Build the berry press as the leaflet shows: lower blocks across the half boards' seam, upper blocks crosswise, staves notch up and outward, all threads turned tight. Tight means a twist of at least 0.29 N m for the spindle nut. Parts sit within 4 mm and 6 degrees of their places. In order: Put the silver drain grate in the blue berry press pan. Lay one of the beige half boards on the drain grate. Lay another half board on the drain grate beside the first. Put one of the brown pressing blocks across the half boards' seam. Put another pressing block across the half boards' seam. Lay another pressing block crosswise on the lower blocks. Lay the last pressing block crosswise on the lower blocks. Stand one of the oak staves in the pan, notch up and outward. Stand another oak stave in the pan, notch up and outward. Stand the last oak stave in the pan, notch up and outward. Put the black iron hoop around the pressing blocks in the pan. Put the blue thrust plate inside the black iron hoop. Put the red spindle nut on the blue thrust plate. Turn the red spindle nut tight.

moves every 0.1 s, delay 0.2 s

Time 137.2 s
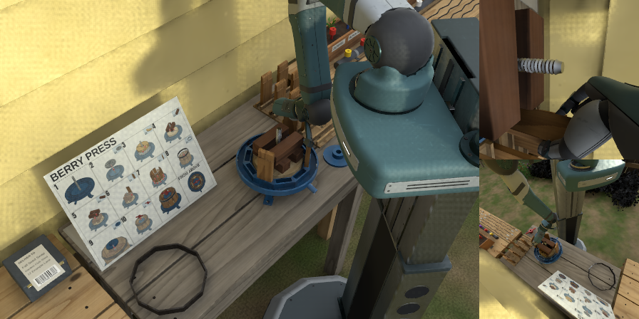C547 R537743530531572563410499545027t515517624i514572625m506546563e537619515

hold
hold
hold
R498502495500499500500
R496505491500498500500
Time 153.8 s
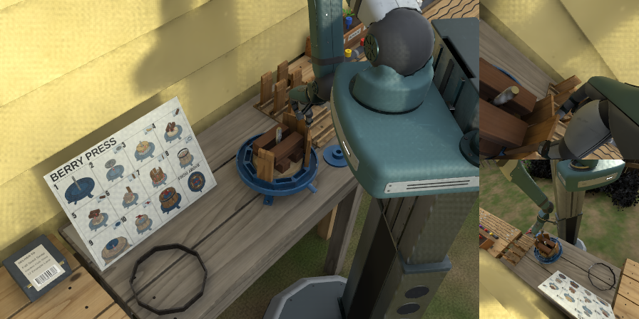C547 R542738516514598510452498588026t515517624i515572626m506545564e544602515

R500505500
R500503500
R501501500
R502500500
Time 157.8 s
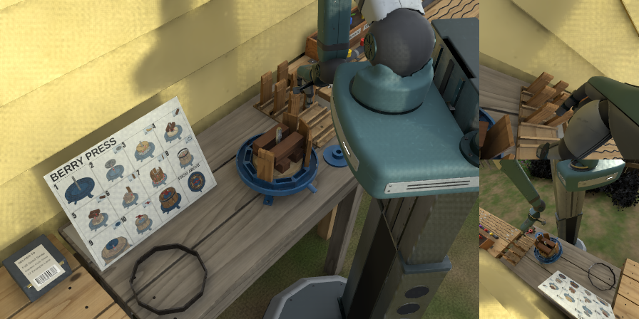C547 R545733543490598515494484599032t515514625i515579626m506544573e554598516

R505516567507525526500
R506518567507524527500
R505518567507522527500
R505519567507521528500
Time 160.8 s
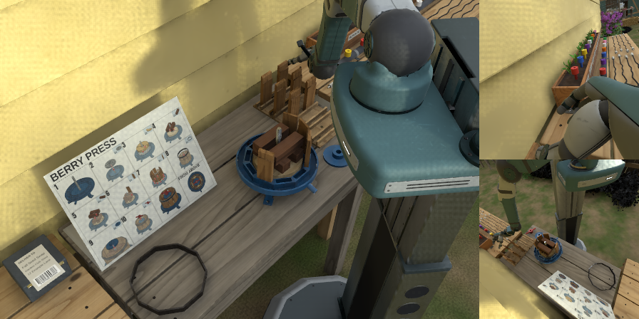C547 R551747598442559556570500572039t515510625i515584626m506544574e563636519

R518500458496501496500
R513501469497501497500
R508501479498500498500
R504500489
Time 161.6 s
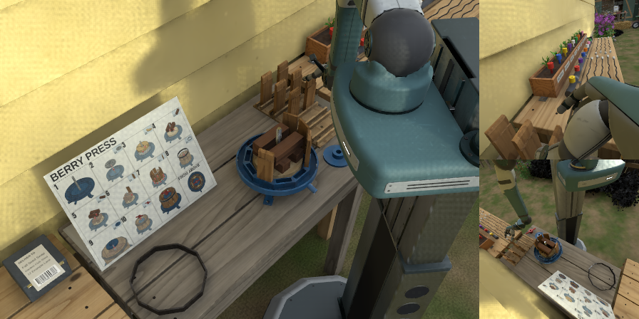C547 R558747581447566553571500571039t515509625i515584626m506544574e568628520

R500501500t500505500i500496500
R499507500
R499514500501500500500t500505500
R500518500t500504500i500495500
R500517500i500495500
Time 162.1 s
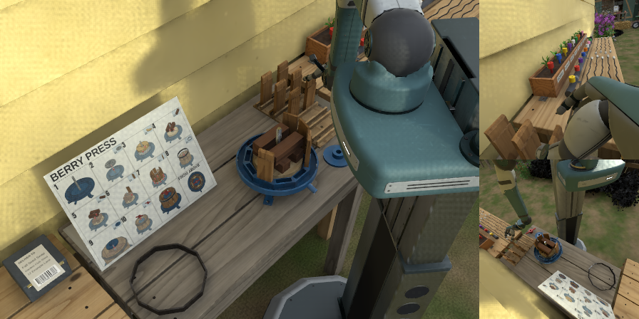C547 R558749581447565553571500571034t515513625i515581626m506544574e568631520

R500511500t500504500i500494500
Rt500504500i500493500
Rt500504500i500493500
Rt501503499i501496499
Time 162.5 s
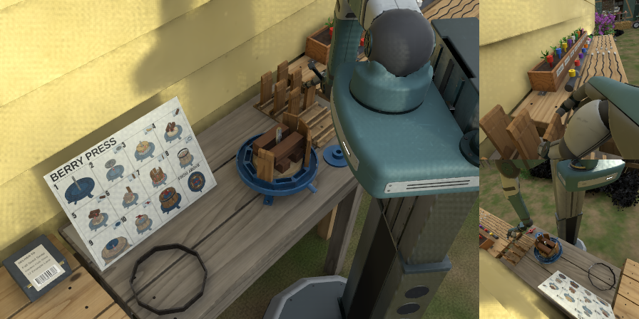C547 R558755581447565554571499571027t515517625i515575626m506544574e567636519

Rt501505499i501495499m500500497
hold
R500498500t500504499i500496499m500500497
R500490500m500500497
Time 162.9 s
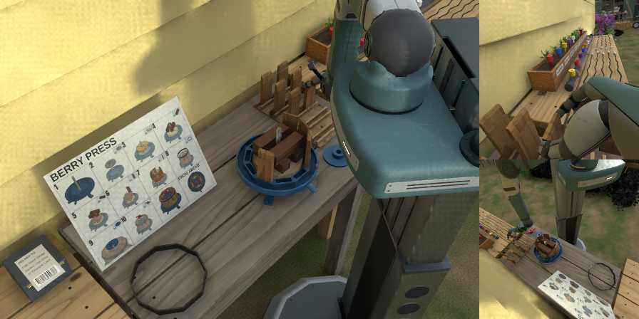C547 R558755581447565554571499571026t515517624i515574626m507544572e568636519

R500481500t500503500i500497500
R499470499499498498500
R496460499498495494500
R490450498495489486500
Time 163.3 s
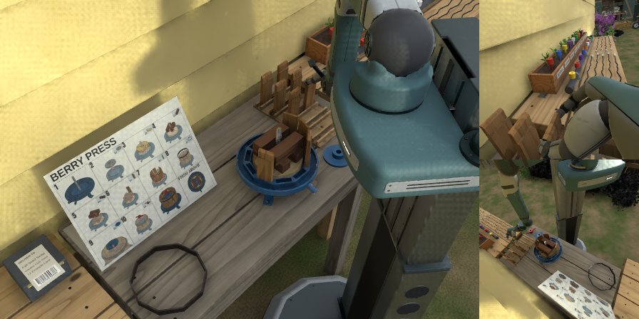C547 R558750581447565554571499571027t515517624i515574626m507544569e568629520

R484445496492483479500m500500501
R479448494490478475500
R476456492489475474500
R474467490489473474500t501502499i501497499
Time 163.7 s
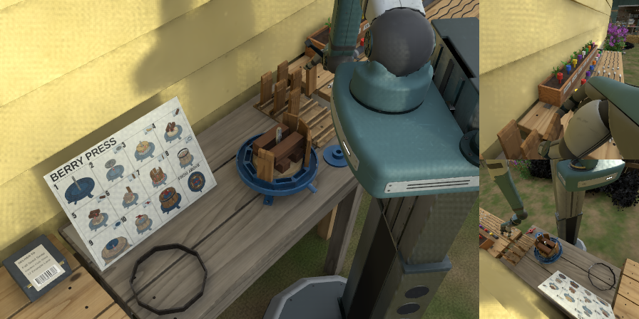C547 R555730579455580539556491582027t515517625i515574626m507544569e564602518

R473476488489471475500
R472485485488471476500
R472490483488470478500
R472495481488469479500
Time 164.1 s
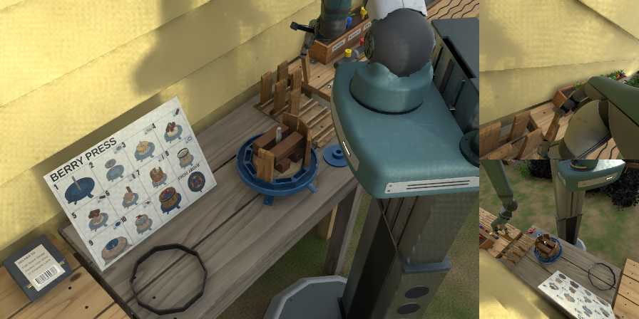C547 R544717573482598509511493599027t515516624i515573625m507544570e558585511

R472498480488468481500
R472501479488468482500
R472503478489467483500
R472505477489467484500
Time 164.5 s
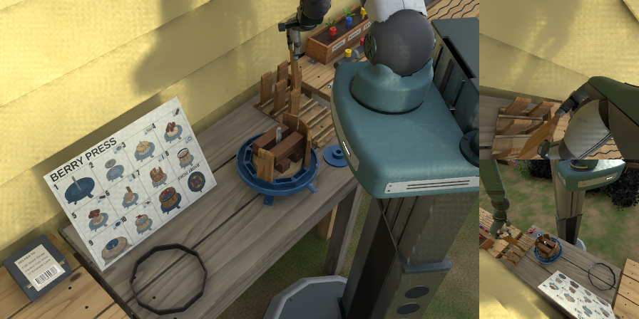C547 R536716565507599492472510595027t515516624i515573625m507544570e550580508

R473506476489466485500
R473507475488466486500
R474507474489466488500
R474507474489465489500
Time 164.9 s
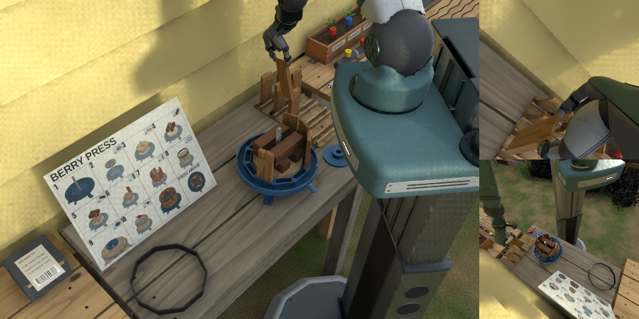C547 R525719554538592487432537563027t515516624i515573625m507544570e541582506

R475508473489465489500
R476509472488464490500
R478509472488464491500
R479509471488465492500
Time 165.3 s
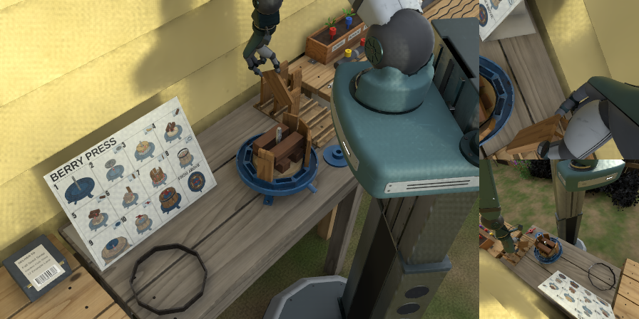C547 R515722543556583498419556516027t515516624i515574625m507544570e531586503

R480508470487465493500
R481508469486465493500
R482509469486465494500
R484509469486465495500
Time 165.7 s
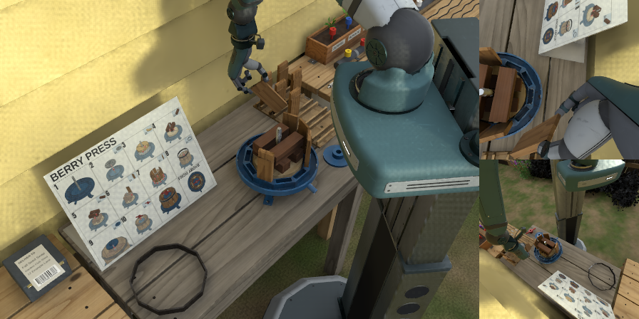C547 R508725533562578512427562471027t515516624i515574625m507544570e521592500

R486508469485465496500
R487508468483465496500
R489508468482466496500
R492508468481467496500
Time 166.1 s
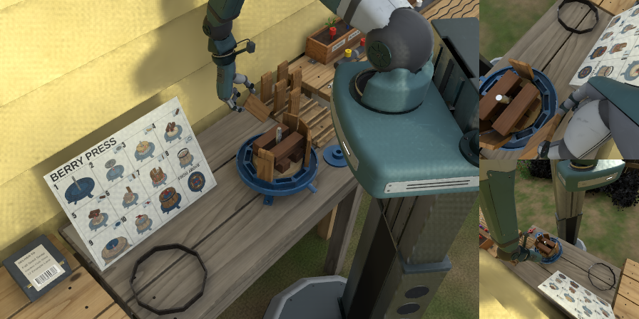C547 R501728520557578526458555428027t515516624i515574625m507544570e511598494

R494507468480467497500
R499506468479469497500
R503506469478470497500
R507505473479475498500
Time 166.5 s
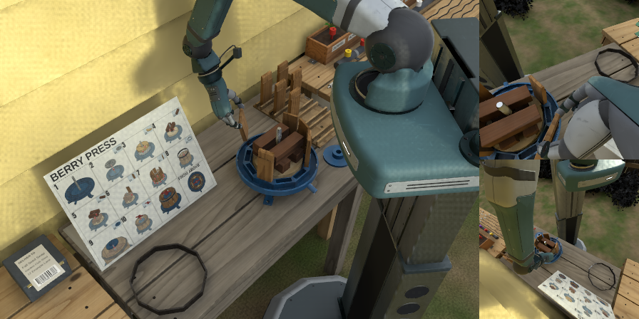C547 R497732505546584529508529405027t515516624i515574625m507544570e503605488

R509504478482480498500
R508503485487487499500
R506501490492492499500
R503500495496496499500
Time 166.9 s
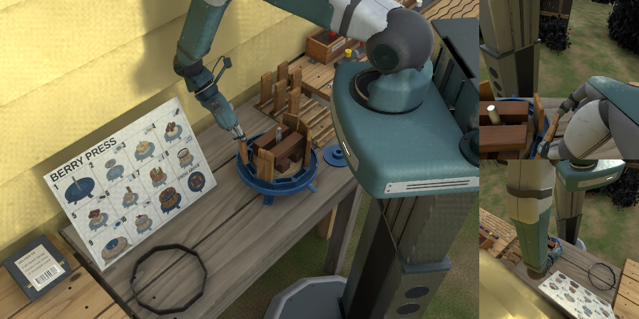C547 R500734495541589520537504407027t515516624i515574625m507544570e499610485

hold
hold
hold
R506501503499499503500t499507500i500494499
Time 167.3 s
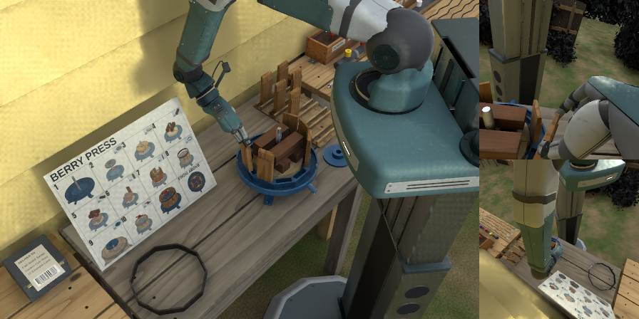C547 R501734493541589518540500408027t515516624i515574625m507544570e499611484

R511502505498498507500t500510500i501491499m500500497
R515503508497497509500t500510499
R516504508497497509500t501510499i501491499m500500497
R511506505498498507500i501490498m500500497
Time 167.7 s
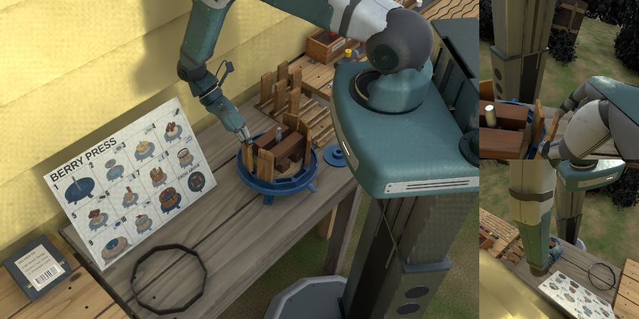C547 R504735495533593517542501409026t515518624i515573625m507544567e502608487

R504507502m500500497
R500505500m500501498
R500502500500500500500
hold
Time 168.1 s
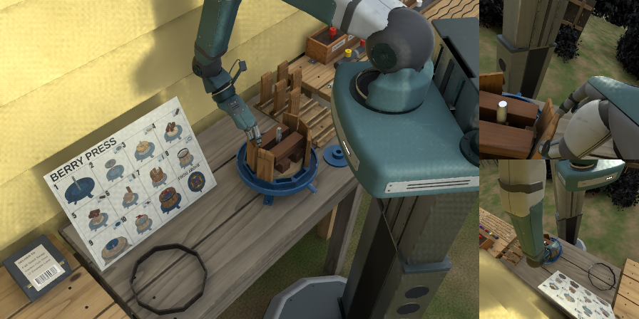C547 R507738497527595516544502410026t515518625i516573625m507544564e504607490

hold
R499499500
R498499500
hold
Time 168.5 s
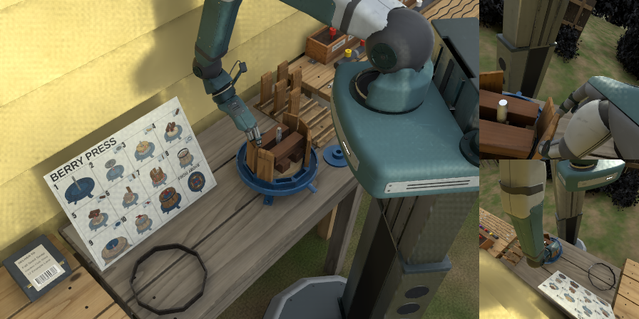C547 R507738497527595516544502410026t515518625i516573625m507545564e504607490

R499499500
hold
hold
hold
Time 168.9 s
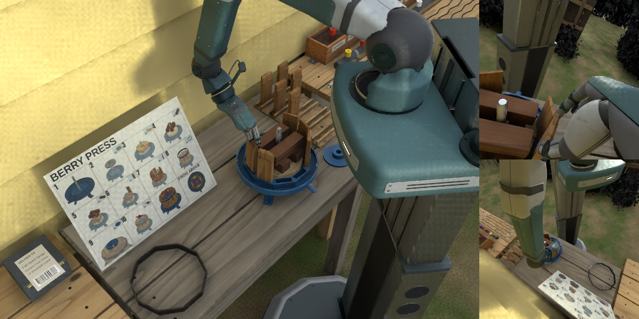C547 R507738497527595516544502410026t515518625i516573625m507545564e504607489

R500501500
R500503500
R500505500
R500505500
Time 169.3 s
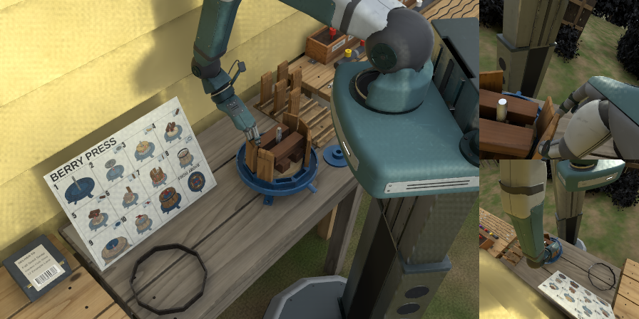C547 R506738497527595516544502410026t515518625i516573625m507545564e504608489

R500505499
R500503499501500500500
R499501499
hold
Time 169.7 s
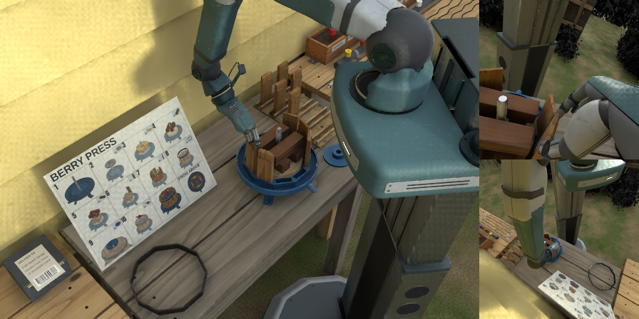C547 R507740497527595516544502410026t515518625i516573625m507545564e503610489

hold
hold
Rt501505499i500496499m500500499
Rt501500500i500499500m500501500
Rt500498500i500502500m500500501
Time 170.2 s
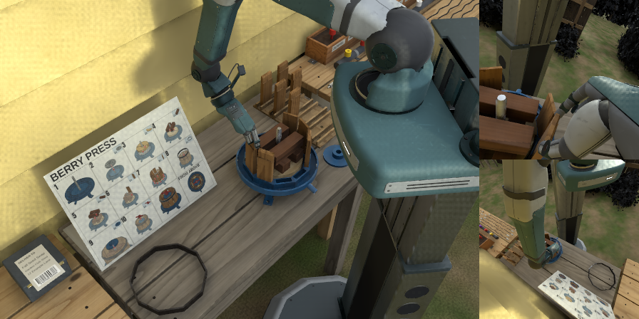C547 R506740496527595516544503410027t515517624i515574625m507545563e503609489

Rt499496500i500504500m500500501
Rt499496500i500504500
Rt500498500i500503500m500499502
Ri500502500m500499505
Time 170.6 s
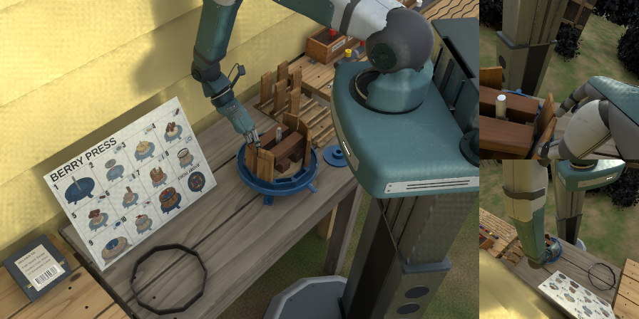C547 R506740496527595516544503410033t515513625i515577625m507545564e503609489

hold
R500497499
R499491499i500501500
R499487499t500501500m500500502
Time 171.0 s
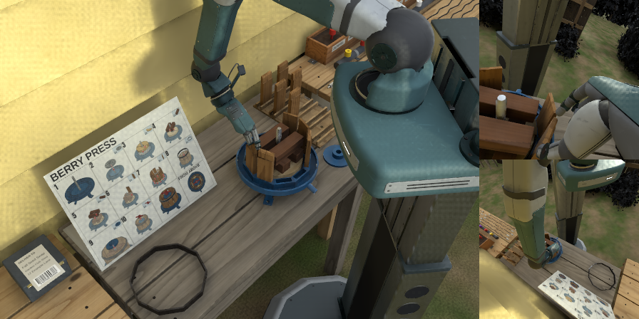C547 R506739496527595517544503410033t515513625i515579625m507544569e503609489

R499485498500499500500m500500503
R498488499m500500504
hold
R500499500m500500502
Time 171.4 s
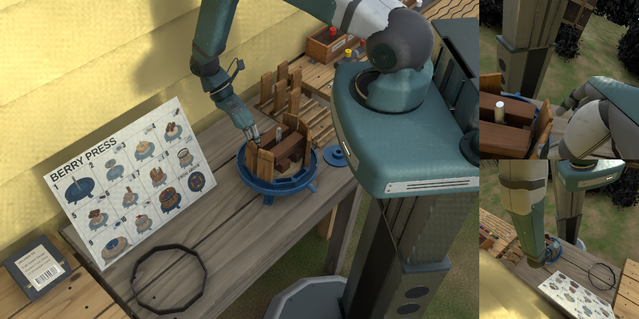C547 R506734496527595517545503411032t515514625i515579625m507544572e503604488

hold
hold
R502501505503504501500t500512500i500489500
R503501511508509502500t501508499i501493499
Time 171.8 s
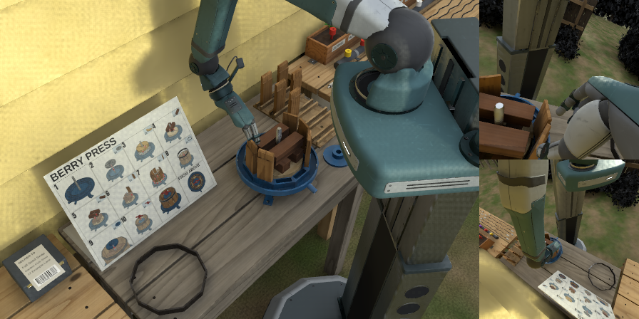C547 R506734496527595517545503411032t515514625i515579625m506544574e503604488

R506503520514518503500t500503500i500497500
R509504528518525503500t500503500i500496500
R510504533520529504500i500497500
R509504535521531505500t500504500i500496500
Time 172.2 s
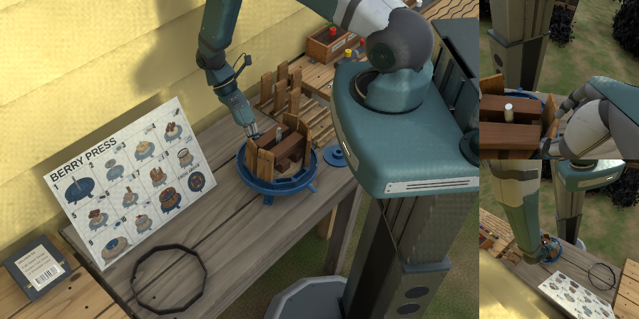C547 R508735504529592527523521405021t515521624i515572625m507544574e508601492

R509505535520532505500t501509498i501492498m500500499
R509505535520532506500t501519495i502482495m500500497
R509505535519532507500t500504499i500497499m499500500
R509505536518532508500t500507498i500495499m500500499
